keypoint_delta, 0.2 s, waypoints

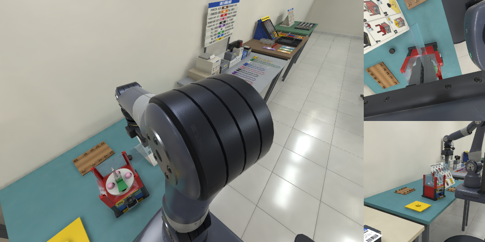R -146 468 357, 1 100 1, 66 0 -75, 3. Base. Camera 1560, 0 70 72, 100 0 0

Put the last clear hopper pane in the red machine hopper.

R436487414502499495496499501 B499501500
